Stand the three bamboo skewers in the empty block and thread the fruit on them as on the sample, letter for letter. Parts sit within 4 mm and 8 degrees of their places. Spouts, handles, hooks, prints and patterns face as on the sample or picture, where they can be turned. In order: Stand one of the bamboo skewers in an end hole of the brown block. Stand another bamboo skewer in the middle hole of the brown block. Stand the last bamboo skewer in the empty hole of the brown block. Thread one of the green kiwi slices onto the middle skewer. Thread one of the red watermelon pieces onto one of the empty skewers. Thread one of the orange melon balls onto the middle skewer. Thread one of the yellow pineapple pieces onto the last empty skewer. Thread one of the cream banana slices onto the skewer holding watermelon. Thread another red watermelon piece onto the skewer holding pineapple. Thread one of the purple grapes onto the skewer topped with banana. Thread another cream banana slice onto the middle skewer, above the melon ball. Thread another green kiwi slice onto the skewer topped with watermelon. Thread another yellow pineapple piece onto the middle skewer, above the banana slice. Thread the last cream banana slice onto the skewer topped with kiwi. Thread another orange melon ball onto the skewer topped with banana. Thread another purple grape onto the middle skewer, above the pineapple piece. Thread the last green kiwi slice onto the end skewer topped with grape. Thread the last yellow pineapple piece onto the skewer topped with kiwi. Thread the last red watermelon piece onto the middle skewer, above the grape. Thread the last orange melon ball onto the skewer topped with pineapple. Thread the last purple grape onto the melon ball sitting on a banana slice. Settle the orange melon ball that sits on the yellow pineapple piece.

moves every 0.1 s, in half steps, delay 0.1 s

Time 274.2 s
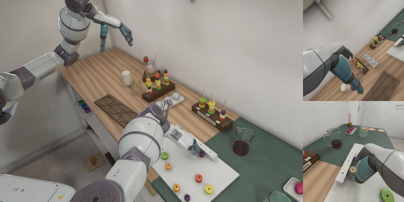C537 R524686397537589528560500420020t522530653i523586655m508555593e457616296 L444593486500600500405500469119t522514652i530370654m506370654e356616533

hold
Rt499504500i500497500
Rt499505500i500495500
Rt499505500
Rt499506500i500495500
Rt499505500i500495500
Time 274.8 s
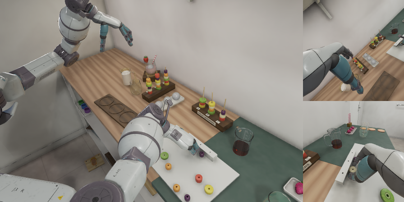C537 R523686397537589528560500420015t522533654i523582655m508555593e457616296 L444593486500600500405500469119t521514652i530370654m506370654e356616533

Rt499502499i501495500
Rt500510497i501492498m500500499
Rt501519494i503483494m500499496
R500502500t502528491i504476491
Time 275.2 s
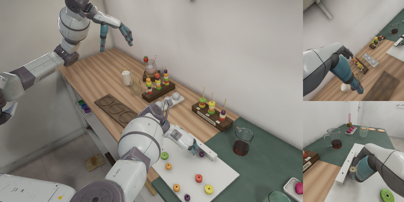C537 R524686397537589528560500420012t522534654i523579655m508555592e457616296 L444593486500600500405500469119t522514652i530370654m506370654e356616533

Rm500500496
Rt501523493i503480494m500500496
Rt500517496i502486496m500500496
Rt499511497i501491498m500500496
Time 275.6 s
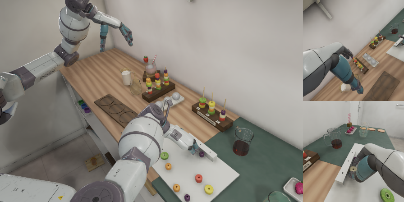C537 R524686397537589528560500420009t523537653i523578654m508554588e457616296 L445593486500600500405500469119t522514652i530370654m506370654e356616533

Rt500511497m500500496
R502490501m500500496
R502468505m500500496
R508438520
